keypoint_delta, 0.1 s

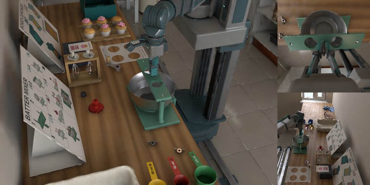R 61 704 947, 0 100 0, -29 0 96, 9. Base. Camera 885, 0 65 76, 100 -1 0

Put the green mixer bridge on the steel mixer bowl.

R500506500497500509503500491
